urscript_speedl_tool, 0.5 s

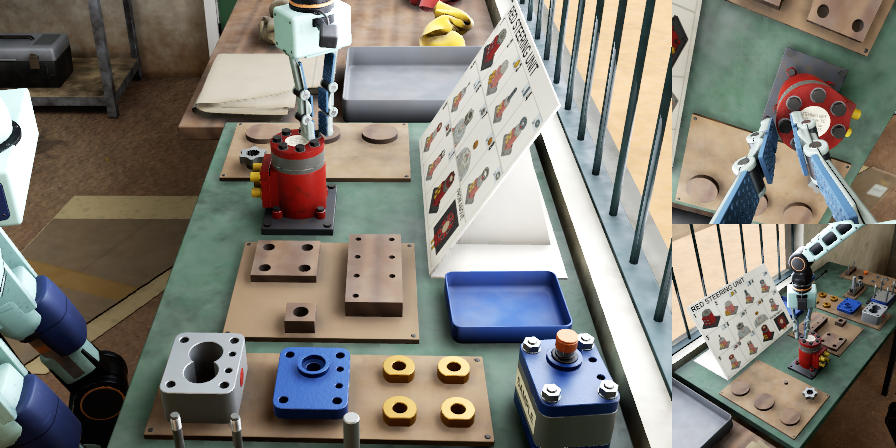R -42 558 1169, 0 100 1, -85 1 -53, 19. Base. Camera 1527, -1 53 85, 100 2 0

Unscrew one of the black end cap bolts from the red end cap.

speedl(in_tool([0.000, 0.000, 0.001, 0.00, 0.00, 0.76]), a=5)
rq_move(221)
set_base([0.000, 0.000, 0.000])
